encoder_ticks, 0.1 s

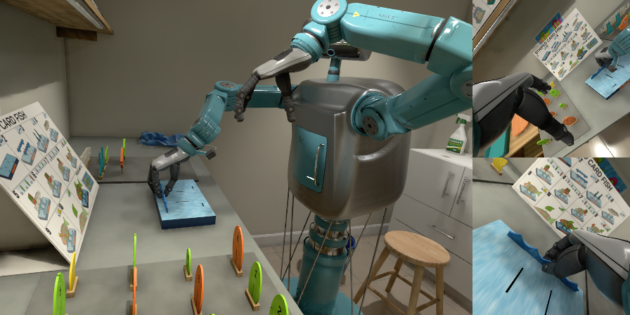R joints 101 2 -108 72 -128 62 -97, 634 37 44, 8 -1 -100, 100 6 8, 0, tips 16 39 124, 24 54 126, 7 54 125. L joints -14 113 58 124 95 -79 54, 450 289 317, 0 0 -100, -100 0 0, 96, tips 15 12 123, 21 -106 124, 4 -106 125. Torso joints 223. Base. Camera 701 855 399, -31 -91 -28, -95 30 9
3199,2069,824,2867,586,2755,948,0,16,39,124,24,54,126,7,54,125,1890,3338,2710,3457,3133,1150,2662,96,15,12,123,21,-106,124,4,-106,125,223,0,0,2048

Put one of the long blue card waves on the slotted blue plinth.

3198,2069,823,2867,585,2754,948,1,16,38,124,24,55,126,7,55,125,1890,3338,2711,3457,3133,1150,2662,96,15,12,123,21,-106,124,4,-106,125,222,0,0,2048
